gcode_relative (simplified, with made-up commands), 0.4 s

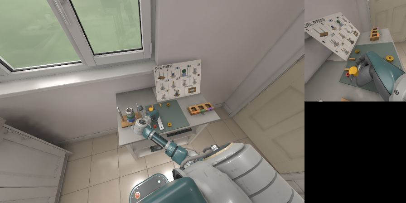R 529 -226 77, 79 -15 -59, -19 -98 -1, 16, tips 15 25 123, 16 69 124, 6 43 70, -10 40 63, -21 39 56. Base. Head -26 51. Camera 121 -36 736, 56 -28 -78, -44 -90 0

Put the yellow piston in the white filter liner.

G91 G1 X0.3 Y-0.5 Z10.0 A0.0 B0.0 C0.0 S1.0
M100 (thumb) 0.1 2.7 -0.8
M100 (index) 0.3 -2.7 -0.7
M100 (middle) 0.1 0.1 -4.3
M100 (ring) 0.1 0.0 -3.1
M100 (little) -0.2 0.1 -2.7
